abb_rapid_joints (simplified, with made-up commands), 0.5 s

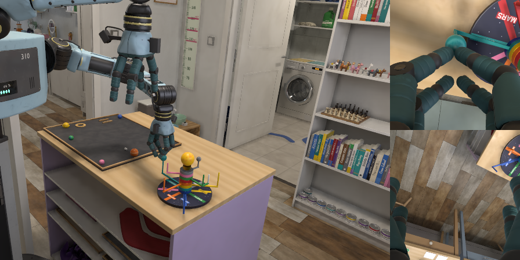R joints 128 4 -124 43 -43 100 121, 563 -93 1218, 0 0 -100, 0 100 0, 112, tips 19 -66 131, 19 66 131, -19 66 131, -19 -66 131. L joints 66 52 -75 96 -105 88 31, 494 257 901, 0 0 -100, 98 -19 0, 0, tips 18 7 131, 19 -9 131, -19 -9 131, -19 10 131. Torso joints 723. Base. Camera 889 -736 1400, -25 90 -35, 95 30 9
T_ROB_R: MoveAbsJ [128.1,3.8,-124.5,43.0,-43.1,99.7,121.3], v10, fine, tool0;
T_ROB_R: g_MoveTo 111.7;
T_ROB_R: Set_thumb [18.6,-65.8,131.2];
T_ROB_R: Set_index [18.6,65.7,131.2];
T_ROB_R: Set_middle [-18.6,65.7,131.2];
T_ROB_R: Set_ring [-18.6,-65.7,131.2];
T_ROB_L: MoveAbsJ [66.4,52.4,-74.8,95.7,-104.7,87.7,30.7], v10, fine, tool0;
T_ROB_L: g_MoveTo 0.2;
T_ROB_L: Set_thumb [18.5,7.1,131.2];
T_ROB_L: Set_index [18.6,-9.2,131.1];
T_ROB_L: Set_middle [-18.6,-8.7,130.9];
T_ROB_L: Set_ring [-18.6,9.6,130.8];
Set_torso [723.4];
Set_base [0.0,0.0,0.0];

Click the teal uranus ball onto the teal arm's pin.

T_ROB_R: MoveAbsJ [128.0,3.7,-124.5,42.7,-43.1,99.8,121.3], v10, fine, tool0;
T_ROB_L: MoveAbsJ [65.5,52.0,-75.3,94.8,-105.4,86.4,30.4], v20, fine, tool0;
T_ROB_L: g_MoveTo 0.0;
T_ROB_L: Set_thumb [18.5,0.9,129.4];
T_ROB_L: Set_index [18.6,-1.1,128.5];
T_ROB_L: Set_middle [-18.6,-0.7,129.0];
T_ROB_L: Set_ring [-18.6,2.2,128.9];
Set_base [-0.1,0.0,0.0];
